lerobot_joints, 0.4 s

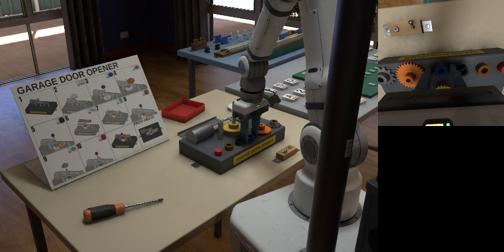R joints 6 14 136 1 30 -22, 411 -38 63, 0 0 -100, -25 97 0, 38. Torso joints 398. Base. Camera -491 636 645, 80 -41 -44, -47 -88 -3
{"j1.pos": 6.4, "j2.pos": 14.0, "j3.pos": 135.9, "j4.pos": 0.6, "j5.pos": 29.9, "j6.pos": -21.6, "grip.pos": 35, "t1.pos": 398.3, "forward.pos": 0.0, "left.pos": 0.0, "turn_left.pos": 0.0}

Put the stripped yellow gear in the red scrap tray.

{"j1.pos": 6.4, "j2.pos": 12.9, "j3.pos": 135.6, "j4.pos": 0.6, "j5.pos": 31.2, "j6.pos": -21.5, "grip.pos": 36, "t1.pos": 398.4, "forward.pos": 0.1, "left.pos": 0.0, "turn_left.pos": 0.0}
